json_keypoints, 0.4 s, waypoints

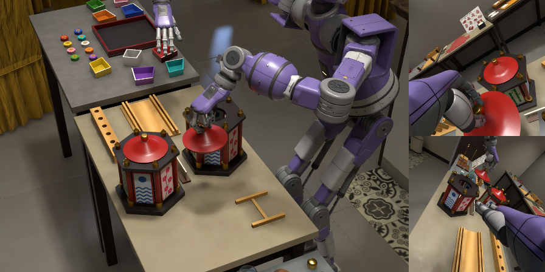R 480 -343 223, 0 0 -100, 34 94 0, 29, tips 55 104 75, 26 143 97, 4 153 102, -17 144 98. L 562 169 227, 1 0 -100, -98 -18 -1, 15, tips 15 -32 124, 24 -61 126, 6 -61 125, -10 -42 56. Base. Camera 1097 1449 1270, -30 -73 -61, -92 40 -2
{"right": {"points": [479.8, -343.1, 342.9, 471.3, -366.1, 222.8, 488.0, -319.6, 222.9], "thumb": [55.4, 103.8, 74.8], "index": [26.2, 143.1, 96.5], "middle": [4.1, 153.3, 101.6], "ring": [-17.4, 144.4, 97.6]}, "left": {"points": [561.0, 168.8, 347.0, 545.0, 166.0, 226.9, 579.0, 172.1, 227.1], "thumb": [14.9, -31.5, 124.0], "index": [23.9, -61.4, 125.5], "middle": [6.2, -60.9, 124.8], "ring": [-10.0, -42.1, 56.2]}, "base": [0.0, 0.0, 0.000]}

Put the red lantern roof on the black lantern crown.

{"right": {"points": [479.6, -343.6, 342.7, 471.1, -366.5, 222.6, 487.8, -320.0, 222.7], "thumb": [55.2, 103.9, 74.6], "middle": [3.8, 153.0, 101.5], "ring": [-17.3, 144.0, 97.8]}, "left": {"points": [493.5, 64.6, 347.9, 483.9, 63.0, 227.9, 503.6, 66.5, 228.0], "thumb": [15.7, -42.7, 120.9], "index": [22.8, -55.3, 123.6], "middle": [6.0, -56.4, 123.1], "ring": [-10.0, -42.1, 56.1]}}
